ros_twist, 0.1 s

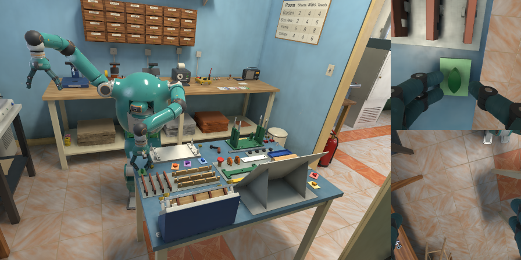R 373 -481 407, 0 0 -100, 0 100 0, 126, tips 0 -75 146, 12 74 147, -12 74 147. L 604 14 40, 0 1 -100, 24 -97 -1, 29, tips 0 24 146, 12 -23 147, -12 -23 147. Base. Camera 1636 63 805, -87 19 -45, 17 98 9

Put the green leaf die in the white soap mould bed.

right_twist: {linear: {x: 0.000, y: 0.000, z: 0.000}, angular: {x: 0.00, y: 0.00, z: 0.00}}
right_gripper: {position: 0.126}
right_thumb: {thumb_x: 0.000, thumb_y: 0.000, thumb_z: 0.000}
right_index: {index_x: 0.000, index_y: 0.000, index_z: 0.000}
right_middle: {middle_x: 0.000, middle_y: 0.000, middle_z: 0.000}
left_twist: {linear: {x: -0.005, y: 0.000, z: -0.041}, angular: {x: 0.00, y: 0.00, z: 0.00}}
left_gripper: {position: 0.019}
left_thumb: {thumb_x: 0.000, thumb_y: 0.000, thumb_z: 0.000}
left_index: {index_x: 0.000, index_y: 0.015, index_z: 0.000}
left_middle: {middle_x: 0.000, middle_y: 0.015, middle_z: 0.000}
cmd_vel: {linear: {x: 0.000, y: 0.000}, angular: {z: 0.00}}
